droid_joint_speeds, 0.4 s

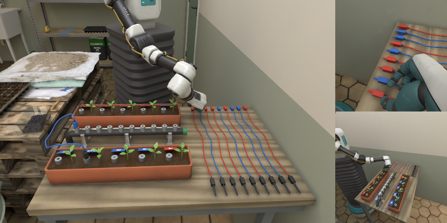R joints 37 -7 51 39 -90 -40, 484 -13 43, -51 24 -83, 54 84 -8, 9, tips 15 29 124, 15 64 125, 6 44 75, -10 40 66, -22 39 60. Torso joints 439. Base. Camera 1155 -651 586, -69 49 -53, 58 82 1

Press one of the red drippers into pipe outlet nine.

[-0.01, -0.01, -0.04, -0.01, 0.04, -0.03, 0.90, 0.000, 0.000, 0.000, 0.000, 0.000, 0.000, 0.000, 0.000, 0.000, 0.000, 0.000, 0.000, 0.000, 0.000, 0.000, 0.000, 0.000, 0.000, 0.000]
